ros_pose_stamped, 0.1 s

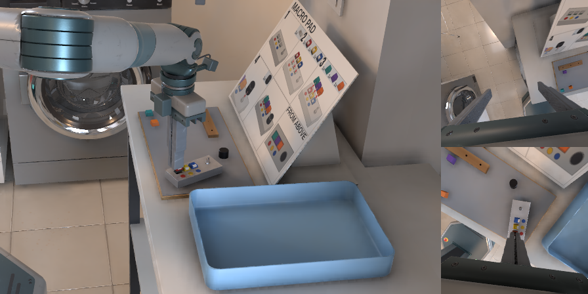R 613 -228 57, 0 0 -100, 51 -86 0, 2. L 690 311 231, 0 0 -100, 0 -100 0, 128. Camera 539 -1495 868, 11 85 -52, 99 -10 5
right_pose: {position: {x: 0.6130, y: -0.2278, z: 0.0572}, orientation: {x: -0.965, y: -0.262, z: 0.001, w: 0.000}}
right_gripper: {position: 0.0025}
left_pose: {position: {x: 0.6900, y: 0.3112, z: 0.2306}, orientation: {x: -1.000, y: 0.000, z: 0.001, w: 0.000}}
left_gripper: {position: 0.1280}

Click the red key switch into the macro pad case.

right_pose: {position: {x: 0.6131, y: -0.2281, z: 0.0524}, orientation: {x: -0.965, y: -0.262, z: 0.001, w: 0.000}}
right_gripper: {position: 0.0005}
left_pose: {position: {x: 0.6898, y: 0.3112, z: 0.2307}, orientation: {x: -1.000, y: 0.000, z: 0.000, w: 0.000}}
